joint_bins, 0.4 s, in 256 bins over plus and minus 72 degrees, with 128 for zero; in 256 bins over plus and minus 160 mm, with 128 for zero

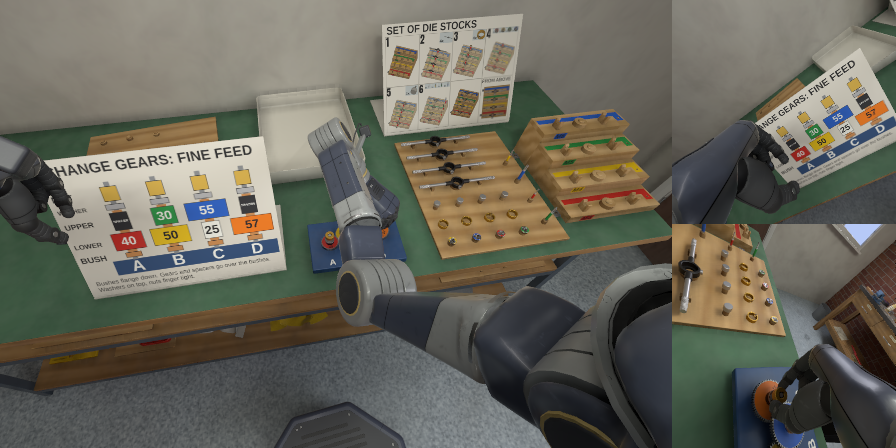R joints -22 49 31 47 -52 -115 125, 513 -222 63, 0 0 -100, -67 -74 1, 6, tips 16 32 124, 16 62 125, 7 45 63, -10 43 56, -22 42 51. L joints 76 96 -66 122 80 -83 48, 423 259 347, 0 0 -100, -100 0 0, 14, tips 15 -27 124, 15 -67 126, 7 -44 74, -10 -40 66, -21 -39 59. Torso joints 681. Base. Head -14 54. Camera 105 -16 682, 56 -14 -81, -25 -97 0

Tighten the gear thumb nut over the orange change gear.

128 128 128 128 128 128 128 0 128 127 129 127 130 129 128 128 127 128 128 128 128 128 128 128 128 128 128 128 128 128 36 128 128 128 128 128 128 128 128 128 128 128 128 128 128 128 128 128 128 128 128 128
